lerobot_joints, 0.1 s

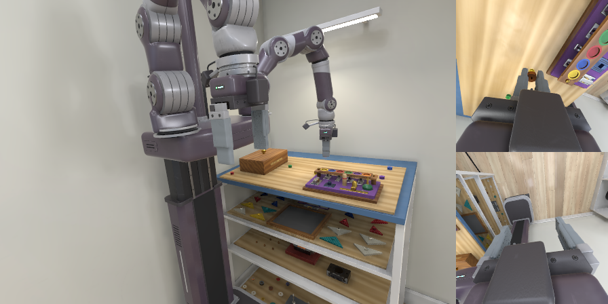R joints 12 -5 28 118 0 39 -12, 331 -246 315, 0 0 -100, 0 -100 0, 94. L joints 58 39 27 104 -5 10 -40, 237 484 111, -1 1 -100, 23 -97 -2, 19. Torso joints 874. Base. Camera 567 -549 405, -66 72 -23, 75 65 -11
{"right_j1.pos": 12.0, "right_j2.pos": -4.9, "right_j3.pos": 28.0, "right_j4.pos": 118.2, "right_j5.pos": -0.1, "right_j6.pos": 38.8, "right_j7.pos": -12.0, "right_grip.pos": 100, "left_j1.pos": 58.4, "left_j2.pos": 38.5, "left_j3.pos": 27.1, "left_j4.pos": 103.9, "left_j5.pos": -5.3, "left_j6.pos": 10.1, "left_j7.pos": -40.1, "left_grip.pos": 20, "t1.pos": 874.0, "forward.pos": 0.0, "left.pos": 0.0, "turn_left.pos": 0.0}

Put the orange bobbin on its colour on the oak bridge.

{"right_j1.pos": 12.1, "right_j2.pos": -4.9, "right_j3.pos": 28.0, "right_j4.pos": 118.2, "right_j5.pos": 0.0, "right_j6.pos": 38.8, "right_j7.pos": -12.1, "right_grip.pos": 100, "left_j1.pos": 48.0, "left_j2.pos": 39.7, "left_j3.pos": 26.3, "left_j4.pos": 102.2, "left_j5.pos": -1.3, "left_j6.pos": 11.8, "left_j7.pos": -38.4, "left_grip.pos": 15, "t1.pos": 874.0, "forward.pos": 0.0, "left.pos": -0.2, "turn_left.pos": 0.0}
